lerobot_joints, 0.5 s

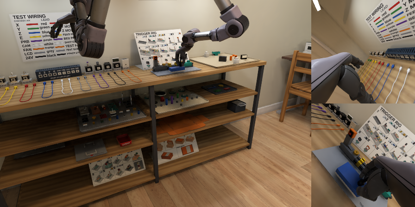R joints -35 22 119 8 -47 16, 297 -353 911, 0 -1 -100, 100 -2 0, 24, tips 15 28 124, 22 67 126, 5 66 125, -11 40 65, -27 38 59. L joints 10 16 130 155 106 -143, 472 334 1140, 12 23 -97, -62 -74 -25, 96, tips 15 12 123, 26 -105 124, 5 -106 125, -16 -106 122, -40 -102 103. Torso joints 701. Base. Camera -772 635 1236, 75 -53 -39, -59 -80 -5
{"right_j1.pos": -35.0, "right_j2.pos": 21.7, "right_j3.pos": 119.2, "right_j4.pos": 7.8, "right_j5.pos": -46.8, "right_j6.pos": 15.7, "right_grip.pos": 25, "right_thumb_x.pos": 14.9, "right_thumb_y.pos": 27.8, "right_thumb_z.pos": 123.9, "right_index_x.pos": 22.2, "right_index_y.pos": 66.6, "right_index_z.pos": 125.7, "right_middle_x.pos": 5.0, "right_middle_y.pos": 66.1, "right_middle_z.pos": 125.1, "right_ring_x.pos": -11.3, "right_ring_y.pos": 39.9, "right_ring_z.pos": 65.2, "right_little_x.pos": -27.1, "right_little_y.pos": 37.7, "right_little_z.pos": 58.9, "left_j1.pos": 10.3, "left_j2.pos": 16.5, "left_j3.pos": 130.2, "left_j4.pos": 155.1, "left_j5.pos": 106.2, "left_j6.pos": -143.5, "left_grip.pos": 100, "left_thumb_x.pos": 15.0, "left_thumb_y.pos": 12.0, "left_thumb_z.pos": 123.1, "left_index_x.pos": 25.9, "left_index_y.pos": -105.4, "left_index_z.pos": 124.4, "left_middle_x.pos": 5.0, "left_middle_y.pos": -106.2, "left_middle_z.pos": 125.3, "left_ring_x.pos": -16.1, "left_ring_y.pos": -106.3, "left_ring_z.pos": 121.7, "left_little_x.pos": -39.7, "left_little_y.pos": -102.0, "left_little_z.pos": 103.2, "t1.pos": 701.0, "forward.pos": 0.0, "left.pos": 0.0, "turn_left.pos": 0.0}

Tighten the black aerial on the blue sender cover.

{"right_j1.pos": -27.6, "right_j2.pos": 44.3, "right_j3.pos": 113.2, "right_j4.pos": 68.5, "right_j5.pos": -54.8, "right_j6.pos": -53.7, "right_grip.pos": 25, "right_thumb_x.pos": 15.0, "right_thumb_y.pos": 28.4, "right_thumb_z.pos": 123.9, "right_index_x.pos": 21.9, "right_index_y.pos": 66.7, "right_index_z.pos": 125.7, "right_middle_x.pos": 5.0, "right_middle_y.pos": 65.5, "right_middle_z.pos": 125.0, "right_ring_x.pos": -11.3, "right_ring_y.pos": 39.9, "right_ring_z.pos": 66.2, "right_little_x.pos": -27.3, "right_little_y.pos": 37.6, "right_little_z.pos": 58.4, "left_j1.pos": 10.3, "left_j2.pos": 16.6, "left_j3.pos": 130.2, "left_j4.pos": 155.1, "left_j5.pos": 106.2, "left_j6.pos": -143.4, "left_grip.pos": 100, "left_thumb_x.pos": 15.0, "left_thumb_y.pos": 11.9, "left_thumb_z.pos": 123.1, "left_index_x.pos": 25.9, "left_index_y.pos": -105.4, "left_index_z.pos": 124.4, "left_middle_x.pos": 5.0, "left_middle_y.pos": -106.2, "left_middle_z.pos": 125.3, "left_ring_x.pos": -16.1, "left_ring_y.pos": -106.3, "left_ring_z.pos": 121.7, "left_little_x.pos": -39.7, "left_little_y.pos": -102.0, "left_little_z.pos": 103.2, "t1.pos": 700.9, "forward.pos": 0.0, "left.pos": -0.2, "turn_left.pos": 0.0}
